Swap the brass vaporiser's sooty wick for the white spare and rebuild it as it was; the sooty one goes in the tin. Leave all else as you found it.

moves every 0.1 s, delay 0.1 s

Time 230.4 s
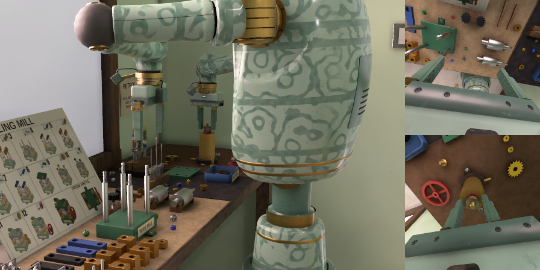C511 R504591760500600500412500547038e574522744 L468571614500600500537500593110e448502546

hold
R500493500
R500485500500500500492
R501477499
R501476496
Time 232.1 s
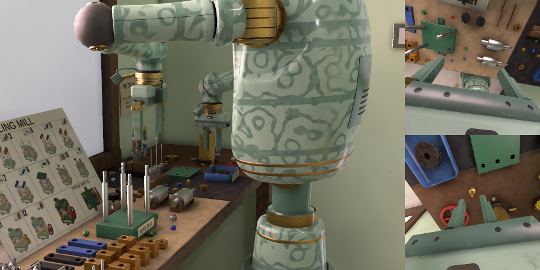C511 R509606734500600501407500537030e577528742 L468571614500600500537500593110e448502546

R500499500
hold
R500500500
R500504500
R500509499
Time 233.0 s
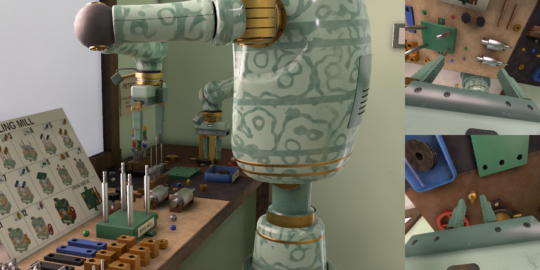C511 R509613733500600500407500537030e576532740 L468571614500600500537500593110e448502546

R500505500
hold
hold
R500499500500500500470
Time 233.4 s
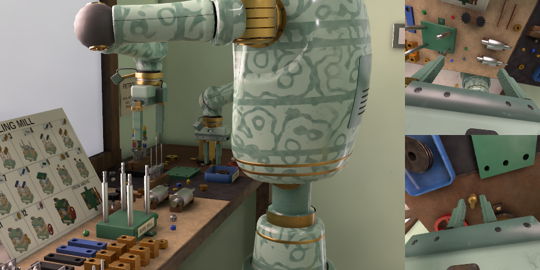C511 R509617733500600500407500537030e576533739 L468571614500600500537500593110e448502546

hold
hold
hold
hold
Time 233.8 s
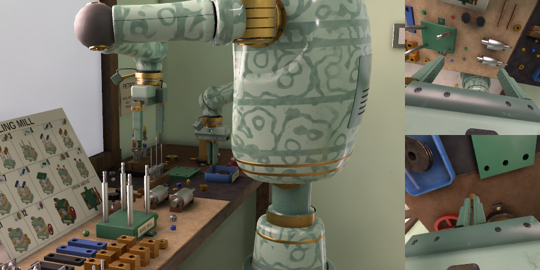C511 R509616733500600500407500537006e575533739 L468571614500600500537500593110e448502546

hold
R501492500
R500482501
R499469503
R499458507
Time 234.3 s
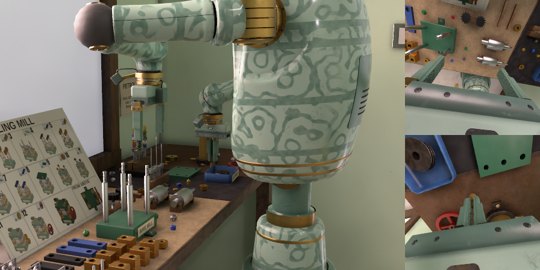C511 R509613734500600500407499537006e576531740 L468571614500600500537500593110e448502546

R498454514
R496454521
R495458529
R495462534
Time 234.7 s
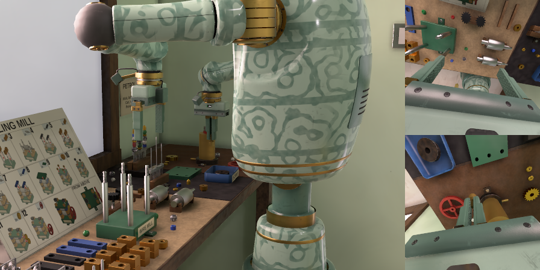C511 R508594739499600501407499537006e578522744 L468571614500600500537500593110e448502546

R494465536
R494470534
R496480526500500500500
R497491517
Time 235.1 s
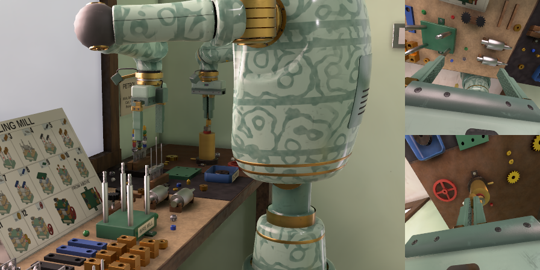C511 R505579754500600500407500537006e577516746 L468571614500600500537500593110e448502546

R499501510
R500508505
R500507501
hold
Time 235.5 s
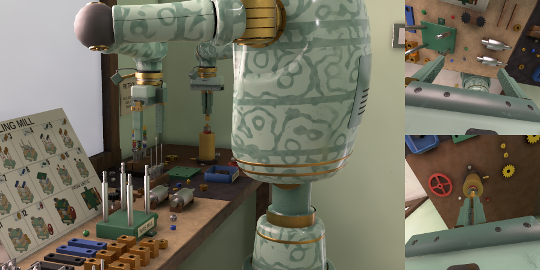C511 R504578760500600500407500537006e575517746 L468571614500600500537500593110e448502546

hold
hold
R501502499
R501504499
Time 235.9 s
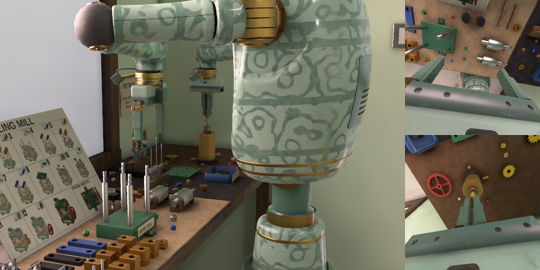C511 R504579760500600500407500537006e575517746 L468571614500600500537500593110e448502546

R501505499
R501505500
R500505500
R501505500
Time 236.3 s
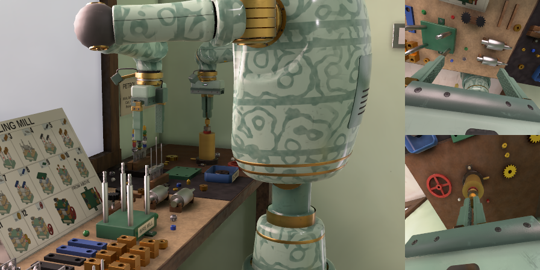C511 R504581760500600500407500537006e575518745 L468571614500600500537500593110e448502546

R501505499
R501506499
R501508499
R501510499
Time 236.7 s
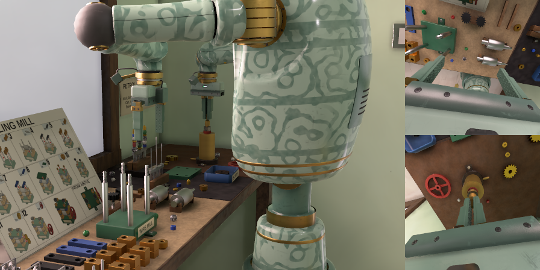C511 R504582760499600501407499537006e575518745 L469571614500600500537500593110e448502546

R501513499
R501514499
R501516500
R501518500
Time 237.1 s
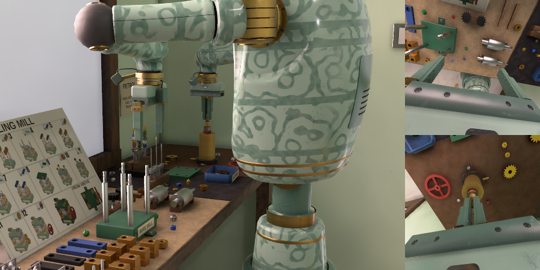C511 R504583759499600501407499537006e575519745 L469571613500600500537500593110e448502546

R502518500
R502519500
R499502502500500500500
R500502501499500499500
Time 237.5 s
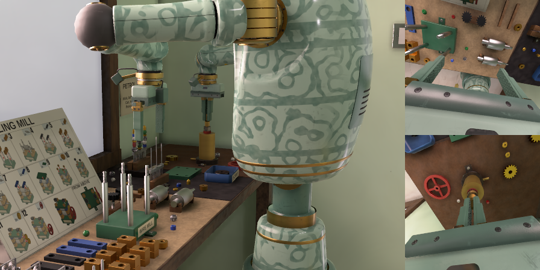C511 R504583759499600501407498537006e575519745 L469571613500600500537500593110e448502546

hold
hold
R500502501500500500500
hold
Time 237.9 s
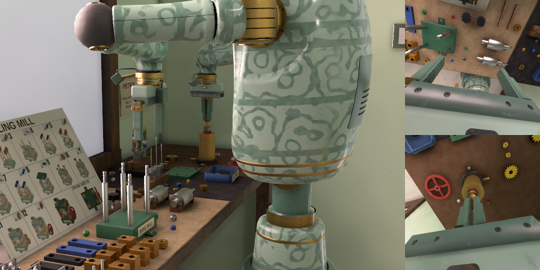C511 R504583759500600500407499537006e575519745 L469571614500600500537500593110e448502546

hold
R501500500
R501498500
R501497500
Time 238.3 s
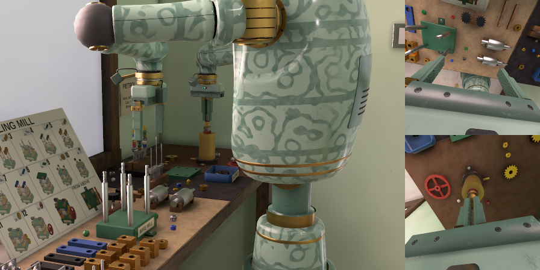C511 R504583759499600500407499537006e575519745 L468571614500600500537500593110e448502546

hold
hold
R501499499
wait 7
R501499499500500500524
